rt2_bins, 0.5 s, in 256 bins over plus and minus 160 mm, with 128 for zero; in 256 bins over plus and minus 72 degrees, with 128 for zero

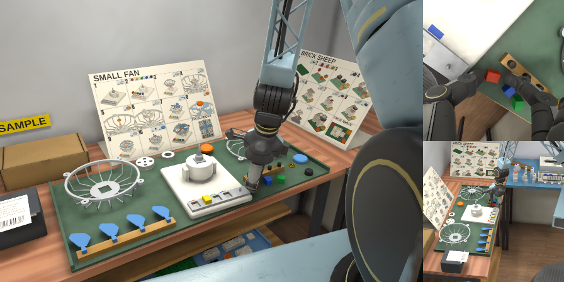R 642 -138 38, 20 -1 -98, 75 -64 16, 31, tips 0 -28 176, 30 125 157, 0 26 178, -30 125 157. Camera -49 235 566, 84 -29 -46, -32 -95 1

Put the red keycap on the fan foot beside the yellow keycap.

0 128 128 128 128 128 128 222 128 132 128 128 128 128 128 123 128 128 128 128
